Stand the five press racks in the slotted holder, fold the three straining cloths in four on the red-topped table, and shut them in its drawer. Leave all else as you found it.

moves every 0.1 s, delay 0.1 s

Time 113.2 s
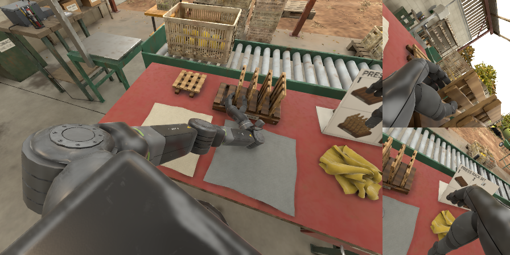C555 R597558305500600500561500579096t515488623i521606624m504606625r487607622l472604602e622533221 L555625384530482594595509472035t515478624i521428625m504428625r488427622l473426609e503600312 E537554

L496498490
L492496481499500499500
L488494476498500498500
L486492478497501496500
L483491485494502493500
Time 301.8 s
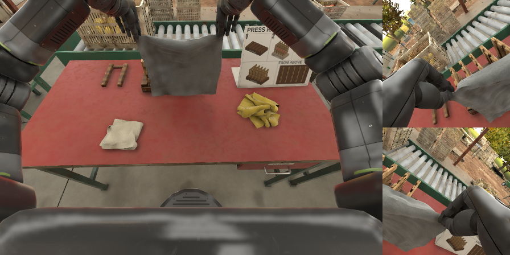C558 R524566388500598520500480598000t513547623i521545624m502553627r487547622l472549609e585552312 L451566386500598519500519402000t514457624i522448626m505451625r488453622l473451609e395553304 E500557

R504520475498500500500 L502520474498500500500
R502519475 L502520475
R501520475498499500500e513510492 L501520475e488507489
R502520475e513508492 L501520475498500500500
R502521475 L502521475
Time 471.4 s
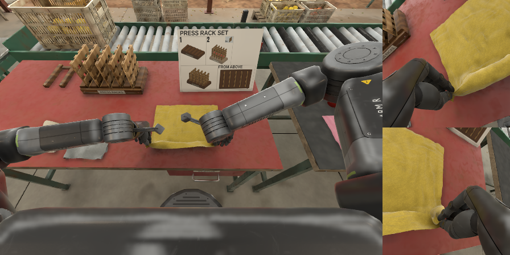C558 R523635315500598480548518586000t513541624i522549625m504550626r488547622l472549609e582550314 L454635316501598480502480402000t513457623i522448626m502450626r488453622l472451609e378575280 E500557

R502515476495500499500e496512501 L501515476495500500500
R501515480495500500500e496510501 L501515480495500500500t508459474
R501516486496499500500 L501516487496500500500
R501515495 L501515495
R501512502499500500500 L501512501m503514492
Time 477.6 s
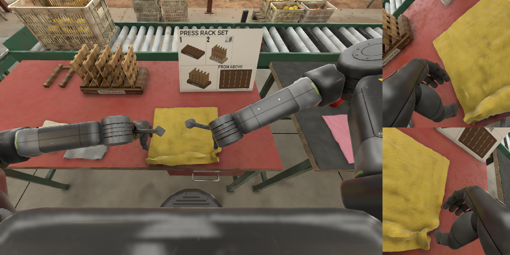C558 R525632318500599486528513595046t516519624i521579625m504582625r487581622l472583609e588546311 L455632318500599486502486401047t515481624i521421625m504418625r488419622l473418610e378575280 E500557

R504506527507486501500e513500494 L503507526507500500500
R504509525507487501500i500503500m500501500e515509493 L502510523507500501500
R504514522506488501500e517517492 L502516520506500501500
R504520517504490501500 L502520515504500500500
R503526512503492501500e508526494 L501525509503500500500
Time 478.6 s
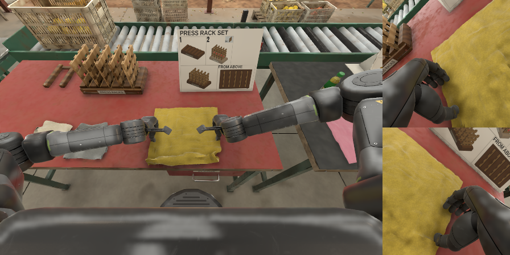C558 R527647336500600500497500600052t514514624i521580625m504580625r487581622l472583609e597559306 L456647334499600500501500400051t515486624i521420625m504420625r488419622l473418610e383583282 E500557

hold
hold
R500500499 L500500499
R500501499 L500501499
R500503499 L500503499
R500503500 L501503499
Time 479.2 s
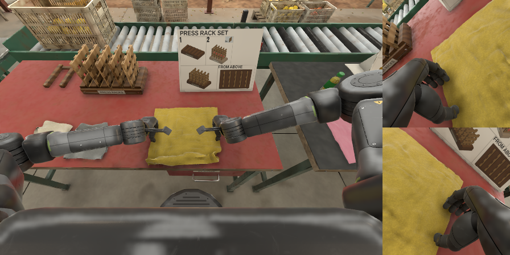C558 R527648335500600500498500600052t514514624i521580625m504580625r487581622l472583609e596559306 L456648334499600500502500400051t515486624i521420625m504420625r488419622l473418610e383583282 E500557

R500503500 L501503499
R500503499 L501503500
R500504499 L500503499
R501504499 L500504499
L500503499m500499501
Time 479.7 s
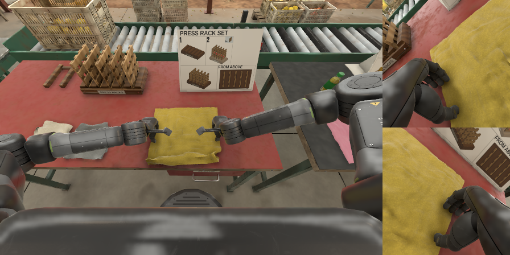C558 R527649336500600501498499600052t514514624i521580625m504580625r487581622l472583609e596560306 L456649335499600500502500400051t515486624i521420625m504421625r488419622l473418610e384584282 E500557

Rt501500501 Lt500501501i500499501m500498501
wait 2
Rt501505500i500495500m500495500r500495500l500496500 Lt500495500i500505500m500505500r500505500l500503500
hold
R501503498i500495500r500495500l500496500 Li500505500r500505500l500503500
Rt501505500i500495500m500496500r500494500l500495500 Lt500495500i500506500m500505500r500505500l500503500
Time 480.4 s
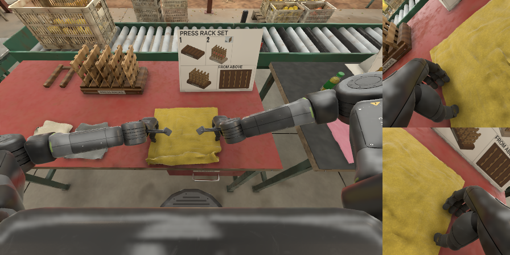C558 R527649336500600500498500600047t514515624i521577625m504577625r487577622l472580609e596560306 L456649335500600501502501400046t515484625i521423626m504423625r488423622l473420610e384584282 E500557

Ri500495500m500496500r500494500 L500503499i500506500m500505500r500505500l500503500
Rt500505500i500495500m500496500r500494500l500495500 Lt500496500i500506500m500505500r500505500l500503500
Ri500495500m500496500r500494500l500495500 Lt500495500i500506500m500505500r500505500l500503500
Rt500505500i500495500m500496501r500494500l500495500 Lt500495500i500506500m500505500r500505500l500503500
Rt501505500i500495500m500496501r500494500l500495500 Lt500495500i500506500m500505500r500505500l500503500
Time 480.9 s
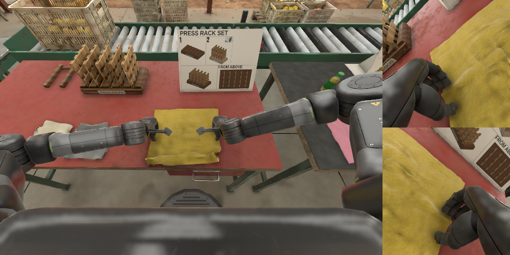C558 R527649336500600500498500600038t514518625i521571625m504571625r487569622l472573609e596560306 L456649335500600500502500400035t515479625i521429626m504430625r488430622l472424610e384584282 E500557

Rt501506500i500495500m500495500r500494500l500495500 Lt501494500i500506500m500505500r500505500l500504500
Rt501506500i500495500m500495500r500494500l500495500 Lt501494500i500506500m500505500r500505500l500504500
Rt500506500i500495500m500495500r500494500l500495500 Lt501494500i500506500m500505500r500505500l500504500
R501504500t500507500i500495500m500495500r500494500l500494500 Lt500494500i501506500m500505500r500505500l500505500
R501503500t500507500i500494500m500495500r500494500l500494500 Lt500494500i501506500m500505500r500505500l500505500
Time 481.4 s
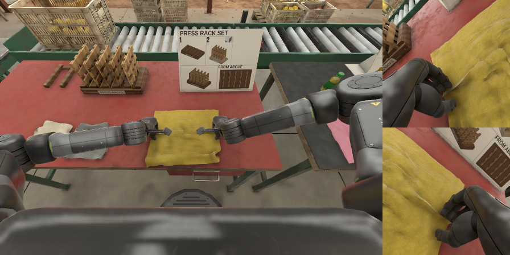C558 R527649336500600500498500600026t515523625i521563626m504564625r487559622l472565609e596560306 L456649335500600500502500400019t515472625i520438626m504438625r488438622l472430610e384584282 E500557

Rt501507500i500494500m500495500r500494500l500494500 Lt500494500i500506500m500505500r500505500l500506500
Rt501508500i500494500m500495500r500494499l500494500 Lt500494500i500507500m500505500r500506500l500506500
Rt501507500i500494500m500495500r500494499l501494500 Lt500493499i500507499m500505500r500506500l500506500
Rt500508500i500494500m500495500r500495500l501494500 Lt500492499i500508499m500505500r500506500l500506500
Rt500508499i500493499m500495500l500494500 Lt500493499i500507498m500505500r500506500l500506500
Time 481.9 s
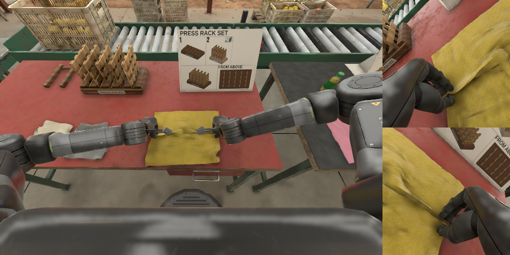C558 R527649336500600500498500600010t515531625i521555626m504556625r487550621l472556609e596560306 L456649335500600500502500400004t515465625i521446626m504445625r488446622l472439610e384584282 E500557

Rt500508499i500493498m500495500l500495500 Lt501494500m500505500r500505500l501506500
Rm500494499 Lt501499499m500506499l501506499
Rt500503499m500494499 Lt502488496i499506498m500503498l500507499
Rt502520493i499489496m501495497 Lt504470487i498515493m501508495
Rt505536483i497481491m501491495 Lt507455476i497523488m501511493l500503500
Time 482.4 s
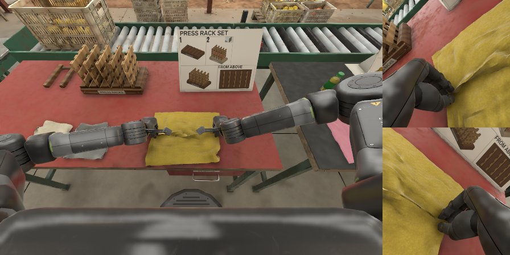C558 R527649336500600500498500600001t514535625i521551626m503550626r487547622l472549610e596560306 L456649335500600500502500400000t514464625i522450626m504450626r488453622l472448609e384584283 E500557

Rt507547472i496474486m502488492 Lt508452472i495525487m501513493
Li494524487
Li496525486
Ri496473485m503489494 Lt508453471i496526486m502515492
Rt507543474
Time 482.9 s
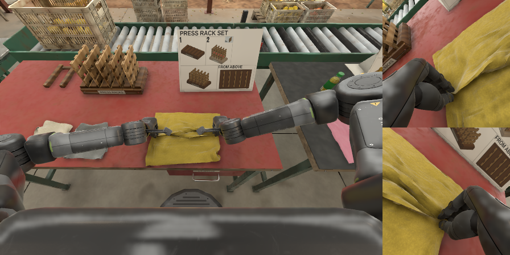C558 R527649336500600500498500600000t514539624i522551626m502549624r487547622l472549610e596560306 L456649335500600500502500400000t513462625i522450626m503448626r488453622l472451609e384584283 E500557

R501503499
R501504499i496472485
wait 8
R501500499 L499499499
R501495499 L499494499
R500487499m500487493 L500486499
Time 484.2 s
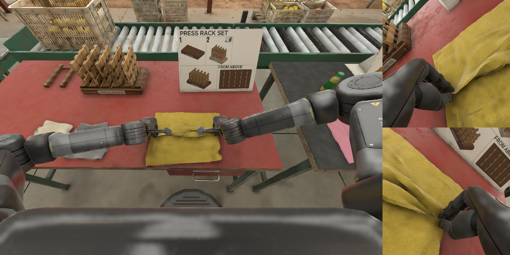C558 R527649336500600500498500600000t516540624i522552626m505550625r487547622l472549610e596560306 L456649334500600500502500400000t513462625i521450626m504448626r488453622l472451609e384584282 E500557

R500480499 L500480499
R500476498 L500477498
R501477497e502484500 L500477498
R501477498 L500477498
R500478499499501500500 L500479498500499500500
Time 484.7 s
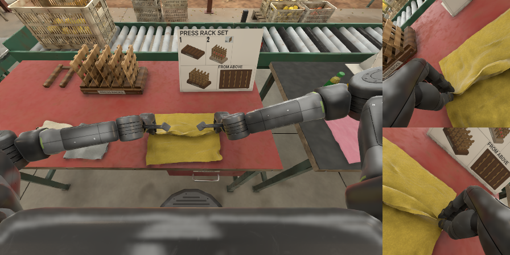C558 R527640335500600500498500600000t516540624i522552626m504550625r487547622l472549610e598555305 L456640334500600500502500400000t514460625i521450626m504448626r488453622l472451609e382580282 E500557

R500481499 L500481499
R500487498 L500487499
R500493498 L501492499
hold
hold
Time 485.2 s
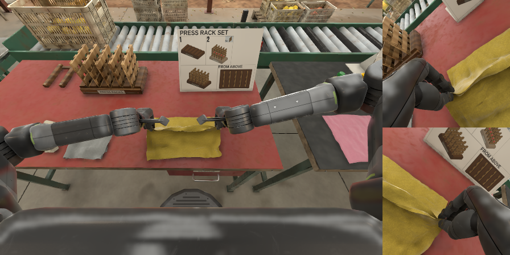C558 R527632335500600499499501600000t516540624i522552626m504550625r487547622l472549610e600550305 L456632333500600500503500400000t514460625i521450626m504448626r488453622l472451609e381578283 E500557

hold
hold
R501493498 L500494499
R501487497 L500487497e497491502
R501478496501499500500 L500478495
R500473494e503481497 L501474493500501499500
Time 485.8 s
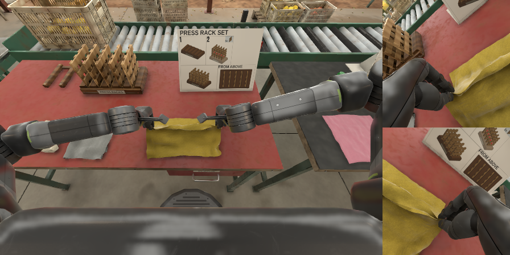C558 R527629334500600499499501600000t516540624i522552626m504550625r487547622l472549610e600548304 L456629333500600500502500400000t514460625i521450626m504448626r488453622l472451609e381576284 E500557

R500470492 L501471492
R500471491 L500471492
R500472490 L500471491
R501472490 L501472490
R501472488 L501472488
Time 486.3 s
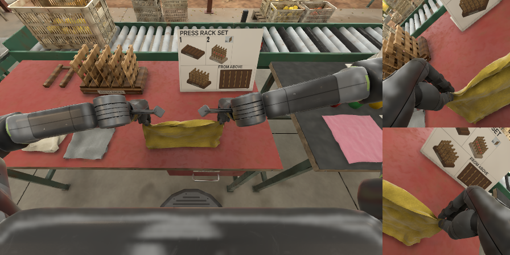C558 R527615330500600500498500600000t516540624i522552626m504550625r487547622l472549610e603540302 L456614329501600500502500400000t514460625i521450626m504448626r488453622l472451609e379571284 E500557

R501473487e503482494 L501473487
R500478488500500499500 L500478489
R500484491 L500484491
R500491495 L500492495
hold
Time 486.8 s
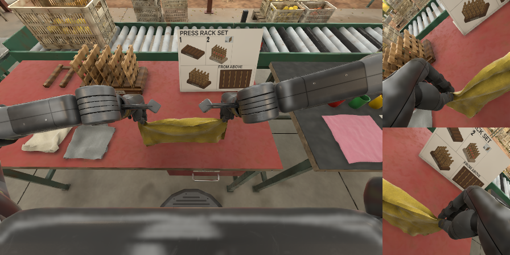C558 R527604325501600500498500600000t516540624i522552626m504550625r487547622l472549610e604532300 L456604324501600500502500400000t514460625i521450626m504448626r488453622l472451609e378566286 E500557

hold
hold
hold
hold
hold
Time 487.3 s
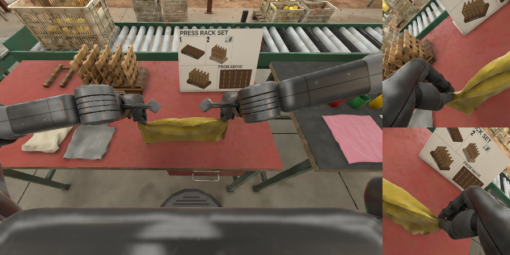C558 R528604325501600500498500600000t516540624i522552626m504550625r487547622l472549610e604532299 L456604324501600500502500400000t514460625i521450626m504448626r488453622l472451609e378566286 E500557

hold
hold
hold
hold
hold
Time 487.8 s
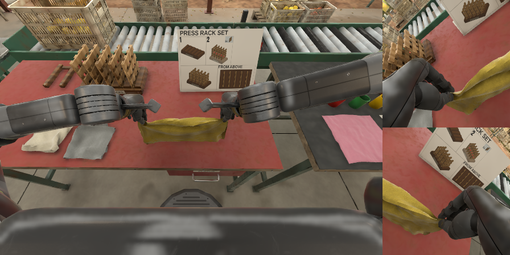C558 R528604325501600500498500600000t516540624i522552626m504550625r487547622l472549610e604532299 L456604324501600500502500400000t514460625i521450626m504448626r488453622l472451609e379566286 E500557

hold
hold
hold
hold
hold
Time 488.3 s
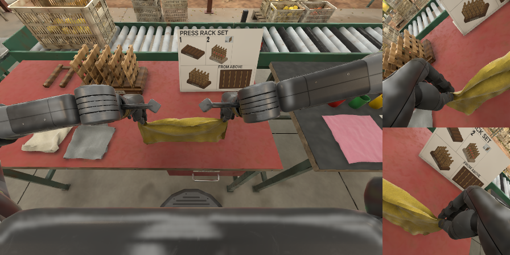C558 R528604325501600500498500600000t516540624i522552626m504550625r487547622l472549610e604532299 L456604324501600500502500400000t514460625i521450626m504448626r488453622l472451609e379566286 E500557

hold
hold
hold
hold
hold
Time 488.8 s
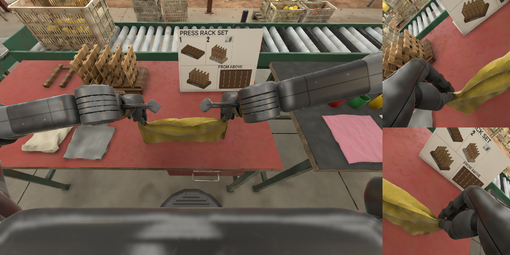C558 R528604325501600500498500600000t516540624i522552626m504550625r487547622l472549610e604532299 L456604324501600500502500400000t514460625i521450626m504448626r488453622l472451609e379566286 E500557

hold
R500500505501500500500 L500499505
R500500512 L500499512501500500500
R500501521501500501500 L500500521502500500500
R500501527502500501500 L500501527e505497506
R500501530 L500501530502500500500
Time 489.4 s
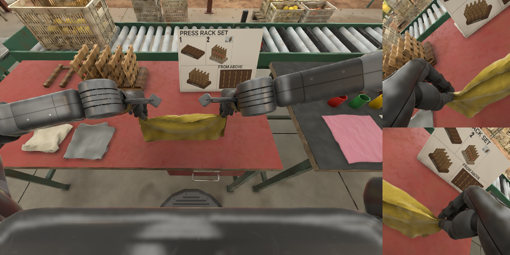C558 R527604331500600501498499600000t516540624i522552626m504550625r487547622l472549610e604533300 L456604330500600501502501400000t514460625i521450626m504448626r488453622l472451609e379566286 E500557

R500501530502500500500e494501504 L500501530502500500500
R500501529502500500500e494499504 L499501528502500500500
R500501529503500500500 L499501529503500500500
R499501529 L500501529
R499501529502500500500 L500501529502500500500
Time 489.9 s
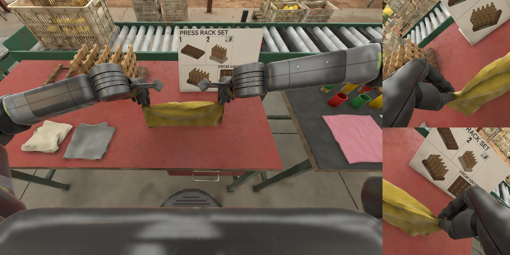C558 R527605347500600505498495600000t516540624i522552626m504550625r487547622l472549610e602533301 L456605346500600504502504400000t514460625i521450626m504448626r488453622l472451609e382566289 E500557

R500501528502500501500 L500501528502500500500
R500501528503500501500e493501505 L499501528503500501500
R500500529 L500500528
R500500529503500500500 L500500529503500500500
R500501529 L500500529e510499509
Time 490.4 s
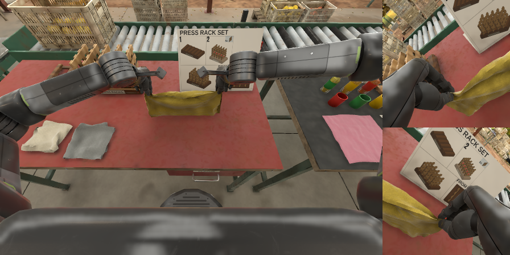C558 R527606363500600508498492600000t516540624i522552626m504550625r487547622l472549610e598534304 L455606361500600507501507400000t514460625i521450626m504448626r488453622l472451609e386567294 E500557

R500501528502500500500 L499501528502499500500e509497509
R500500523502500500500 L500500523502500500500e509499508
R500501516 L500500516502500500500e506502505
R500499507 L500499507
hold
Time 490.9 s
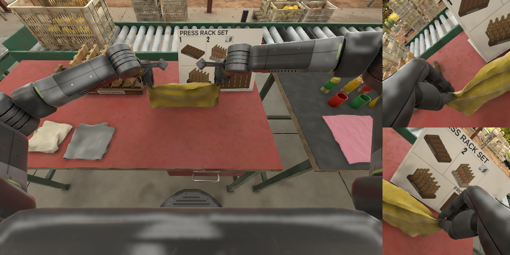C558 R527607375500599510498490599000t516540624i522552626m504549625r487547622l472549610e594537307 L455607373500600510502510401000t513460625i521450626m504448626r488453622l472451609e391567297 E500557

R500498499501500500500
hold
hold
hold
hold
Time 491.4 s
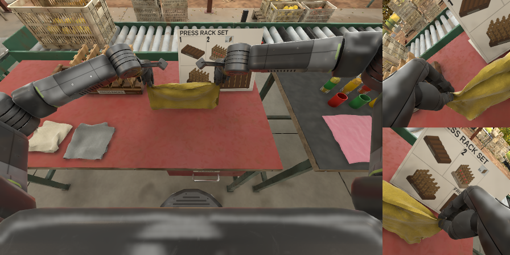C558 R527607375500599511498489599000t516540624i522552626m504549625r487547622l472549610e593537307 L455607373500599510502510401000t513460625i521450626m504448626r488453622l472451609e391567298 E500557

hold
hold
hold
hold
hold
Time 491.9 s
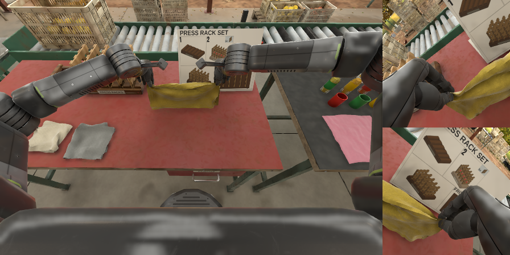C558 R527607375500599511498489599000t516540624i522552626m504549625r487547622l472549610e593537307 L455607373500599510502510401000t513460625i521450626m504448626r488453622l472451609e391567298 E500557

R501499498 L501499499
R501502495 L501501496501500500500
R501505491501500500500 L501504491
R501508485502500500500 L501508485502500500500
R501510481503500500500 L501511482503500500500
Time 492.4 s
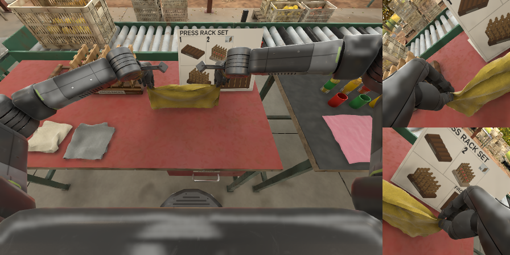C558 R527609373500599512498488599000t516540624i522552626m504549625r487547622l472549610e594537307 L455608371500599511502511401000t513460625i521450626m504448626r488453622l472451609e390568297 E500557

R501512479 L501512479503500500500
R501512479502501500500 L501512479503500500500
R500512479502501500500e505507498 L501512479
R500511479503500500500e504508498 L500512479502500500500
R501512480503500500500e504509498 L500511479503500501500
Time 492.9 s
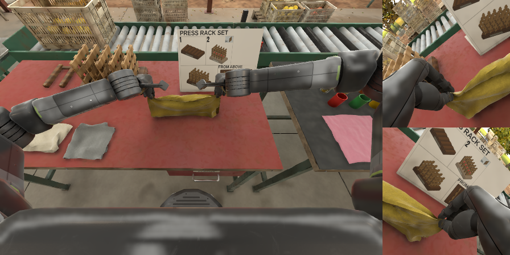C558 R527615363500599516499484599000t516540624i522552626m504549625r487547622l472549610e597542306 L456615362500599516502516401000t513460625i521450626m504448626r488453622l472451609e386572292 E500557

R501512479503500500500e504511498 L501512479503500500500
R501513479503500500500e502511499 L501513480503499500500
R500512480503500500500 L501512480503500500500
R500513480503500500500 L501513479503500500500
R500513480503500500500 L501512480503500500500e496506491
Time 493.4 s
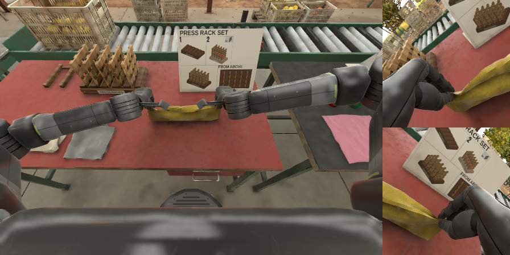C558 R527622353500598521499479598000t516540624i522552626m504549625r487547622l472549610e599547305 L456622352500598521502521402000t513460625i521450626m504448626r488453622l472451609e383576287 E500557

R501513480504500500500 L501514480503500500500e496506491
R501514480504500500500 L501514481504500500500
R501514480503500500500 L501514480504500500500
R501514480503500500500 L500514480504500501500t508455472
R501514481504500500500e498514500 L500514481503500501500
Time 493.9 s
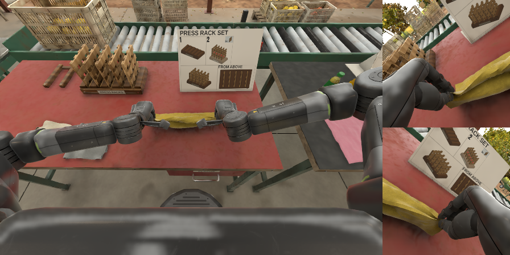C558 R527629343500596527499473596000t516540624i522552626m504549625r487547622l472549610e600555304 L456629342500596528502528404000t513460625i521450626m504448626r488453622l472451609e381581281 E500557

R501515481504499500500 L501515481503500500500
R500515481504500500500 L501515481503500500500
R500516481503500500500 L501515481504500500500
R500516482503500500500 L501515482504500500500
R501515482504500500500 L501516482504500500500
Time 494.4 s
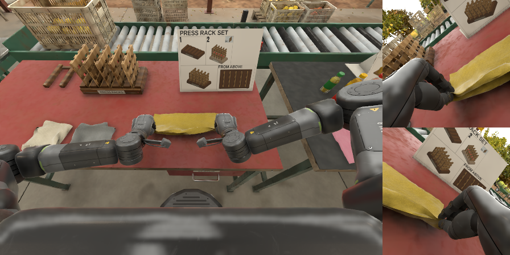C558 R527637334500594533498467594000t516540624i522552626m504549625r487547622l472549610e598564304 L456637333499594534502534406000t513460625i521450626m504447626r488453622l472451609e381586276 E500557

R501516482505500500500e501529490 L501516483504500500500e501509491
R501516483505500501500e504532485 L501515483504500500500e501508492
R501513486504500500500e504527486 L501512486504500500500e501507493
R501509490503500500500e502519490 L500510489503500500500
R500505494
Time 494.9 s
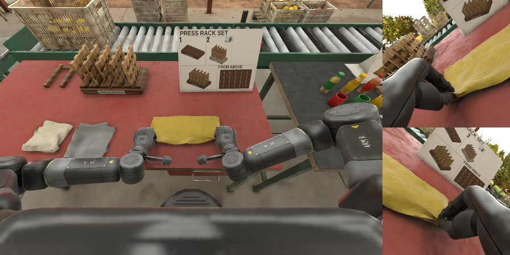C558 R527645327500592540499460592000t516540624i522552626m504549625r487547622l472549610e599577299 L456645326499592540502540408000t513460625i521450626m504447626r488453622l472451609e381591271 E500557

hold
L500499500
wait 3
Rt506542475i496472485m501488493 Lt508455473
Rt503529485i498483492m501496496r500506501l498506501 Lt506468484i498515493m501507495r499494501l499494501
Rt500502498i499504499m500512500r499514501l498515501 Lt503497497i499494499m500491499r499483501l498484502
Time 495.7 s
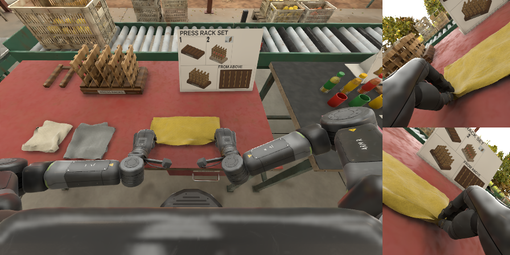C558 R528646326499591541499459591000t516540624i522552626m504549625r487547622l472549610e599579298 L456646325499591540502540409000t513460625i522450626m504447626r488453622l472451609e381592270 E500557

Rt499482501i500518500m499519500r500524500l499522500 Lt502518500i500479500m500482499r499475500l499478501
Rt500478501i502520499m499517500r500517499l501519499 Lt502523500i500479500m500485499r500481499
Rt500477501i502519499m499516500r501509499l501510499 Lt501523501i500480499m500486500r501489499l501492499
Rt500491500i500508499m500508500r501506499l502507499 Lt500509500i500492499m500494500r501496499l502493499
Ri500501500 Lt500501500i500499500
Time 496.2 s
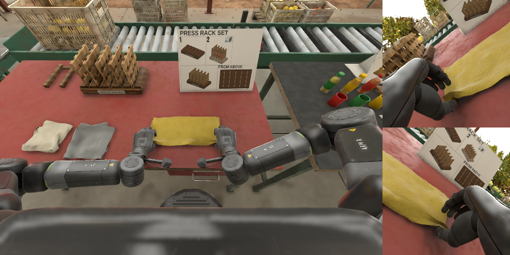C558 R528646326499591541499459591034t515522624i521573626m504570625r487569622l471572610e599579298 L456646325499591540502540409035t515479624i521428626m504429625r487428622l471429610e381592270 E500557

Rt500502500r500504500l501503500 Lr500499500
hold
Rt500501500i500499500
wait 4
L500500501
hold
hold
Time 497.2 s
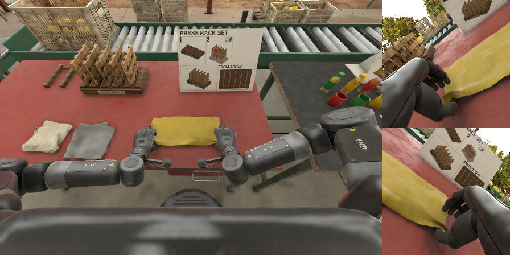C558 R528646326499591541499459591038t515520624i521573625m504574625r487574622l473576609e599579298 L456646325499591540502540409038t515480624i521427626m504427625r487426622l473424610e381592270 E500557

hold
R501493499497500500500t500494500i500506500m500505500r500506500l500506500 L500493498498500500500t500506500i500494500m500494500r500494500l500495500
R502486498494499500500t500489500i500511500m500511500r500511500l500510500 L500486496495500500500t500511500i500489500m500489500r500489500l500492500
R502480499491498500500 L500480497492502501500
R503478500489496499500m500506500l500505500 L499477498489504501500l500495500
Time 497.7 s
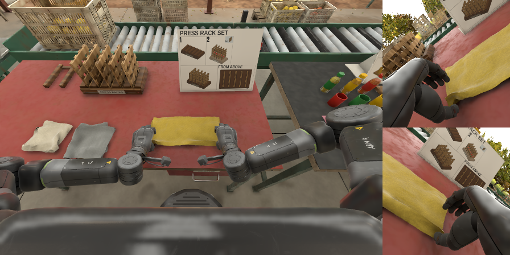C558 R528642325499593536498464593052t515513624i521581626m504581625r487581622l472584610e600577298 L456642324499593536502536407053t515487624i521419626m504419625r487419622l473418610e380590271 E500557

R502477502489492499500e516468499 L498477500489507501500l500496500
R503480503489489498500e516465498 L498479501489510501500
R503483505490489498500e516467496 L498483502490512501500
R503485507490489499500e514470494 L498485502490512501500
R502489507492491499500e510475496 L498489502492510501500
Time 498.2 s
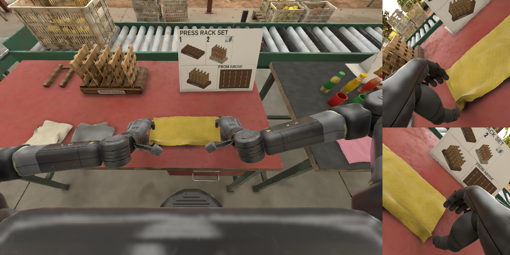C558 R529633326498598517482483597060t515510624i521584625m504584625r487585622l472587610e608562297 L455633324501598518486518403060t515491624i521416626m504416625r487415622l473413610e375579273 E500557

R502493506494493500500 L499493501494507500500
R501496504497496500500 L499496500
L500498500499501500500
hold
hold
hold
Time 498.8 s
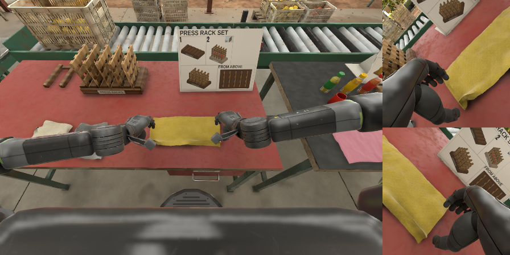C558 R530630328497599510474490596060t515510624i521584625m504584625r487585622l472587610e611554295 L455630324502599511478511403060t515491624i521416626m504416625r487415622l473413610e373573273 E500557

R500500503500497500500t500495500i500505500m500505500r500505500l500505499 L500499500500503500500t500505500i500495500m500495500r500495500l500496499
R499500508499492499500t500490500i500510500m500510500r500510500l500509497 L500499500499508500500t500510500i500490500m500490500r500490500l500491497
R498500513499487499500 L502500500499513501500
R497499516499484499500 L504500500499516501500
R496500517499483499500 L506500501498517501500
R494500517498483499500 L507500501498517501500
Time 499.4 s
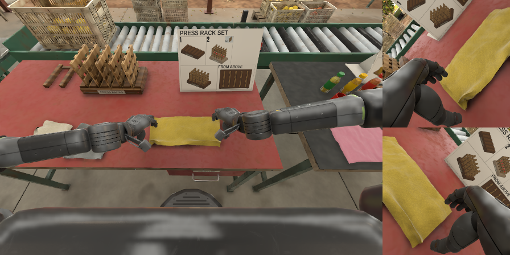C558 R529631333497600508459491591078t515500624i521594626m504594625r487594622l472595607e611551295 L456630324502600509462509408079t515500624i521407626m504406625r487406622l472404607e371570271 E500557

R491501516498482499500 L509500501498518501500e501490507
R490500515499482499500 L511501501499518501500
R489501514499482499500e485487512 L512501501499518501500
R488501512499483498500e483489513 L514501500498518501500
R486501511499482499500e479487516 L515501500498518501500
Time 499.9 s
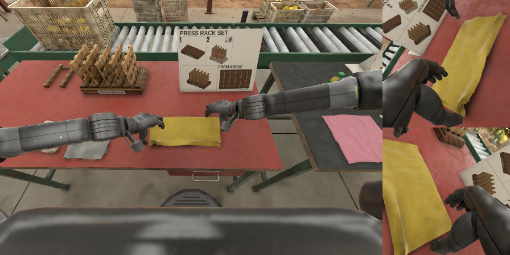C558 R524632341498600504432495573079t515499624i521594626m504594625r487594622l472596607e606543300 L460631324502600505435506424080t515501624i521406626m504406625r487406622l472404607e372567275 E500557

R485501510499483499500 L515502501498517501500
R488501508499486499500e470480516 L513502501499514501500
R491501505499489499500e474481512 L510501500499511501500
R491502500498490499500e469480512 L509500499499509501500
R491500503499491499500e466479511 L510500499500508501500
